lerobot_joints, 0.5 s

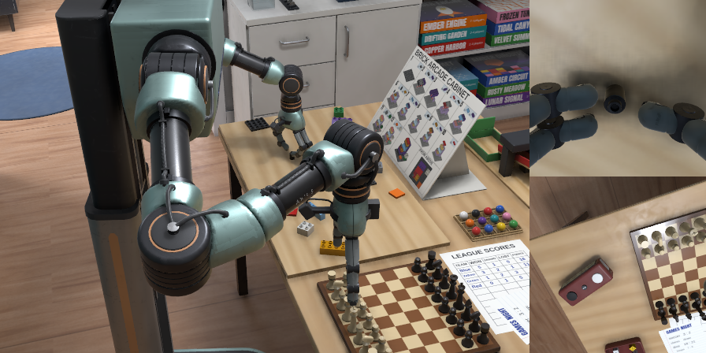R joints -3 72 133 74 -100 -49, 349 -359 326, 0 0 -100, 0 100 0, 126, tips 0 -75 146, 12 74 147, -12 74 147. L joints -27 52 90 52 -63 -46, 280 514 33, 0 0 -100, -69 72 1, 26, tips 0 22 130, 12 -21 131, -12 -21 131. Torso joints 767. Base. Camera 232 -1289 1107, -2 84 -54, 100 0 -3
{"right_j1.pos": -3.4, "right_j2.pos": 71.8, "right_j3.pos": 132.8, "right_j4.pos": 74.3, "right_j5.pos": -99.8, "right_j6.pos": -49.0, "right_grip.pos": 100, "right_thumb_x.pos": 0.0, "right_thumb_y.pos": -74.9, "right_thumb_z.pos": 145.6, "right_index_x.pos": 11.5, "right_index_y.pos": 73.6, "right_index_z.pos": 146.7, "right_middle_x.pos": -11.5, "right_middle_y.pos": 73.6, "right_middle_z.pos": 146.7, "left_j1.pos": -26.9, "left_j2.pos": 51.9, "left_j3.pos": 90.1, "left_j4.pos": 51.6, "left_j5.pos": -63.3, "left_j6.pos": -45.9, "left_grip.pos": 21, "left_thumb_x.pos": 0.0, "left_thumb_y.pos": 22.4, "left_thumb_z.pos": 129.8, "left_index_x.pos": 11.5, "left_index_y.pos": -20.8, "left_index_z.pos": 130.6, "left_middle_x.pos": -11.5, "left_middle_y.pos": -21.0, "left_middle_z.pos": 130.6, "t1.pos": 767.4, "forward.pos": 0.0, "left.pos": 0.0, "turn_left.pos": 0.0}

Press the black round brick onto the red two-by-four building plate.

{"right_j1.pos": -3.4, "right_j2.pos": 71.7, "right_j3.pos": 132.8, "right_j4.pos": 74.2, "right_j5.pos": -99.8, "right_j6.pos": -49.1, "right_grip.pos": 100, "right_thumb_x.pos": 0.0, "right_thumb_y.pos": -74.9, "right_thumb_z.pos": 145.6, "right_index_x.pos": 11.5, "right_index_y.pos": 73.6, "right_index_z.pos": 146.8, "right_middle_x.pos": -11.5, "right_middle_y.pos": 73.6, "right_middle_z.pos": 146.8, "left_j1.pos": -25.4, "left_j2.pos": 49.4, "left_j3.pos": 88.1, "left_j4.pos": 49.7, "left_j5.pos": -63.6, "left_j6.pos": -47.6, "left_grip.pos": 19, "left_thumb_x.pos": 0.0, "left_thumb_y.pos": 19.5, "left_thumb_z.pos": 129.8, "left_index_x.pos": 11.5, "left_index_y.pos": -18.9, "left_index_z.pos": 130.6, "left_middle_x.pos": -11.5, "left_middle_y.pos": -19.0, "left_middle_z.pos": 130.6, "t1.pos": 767.4, "forward.pos": 0.1, "left.pos": 0.0, "turn_left.pos": 0.0}
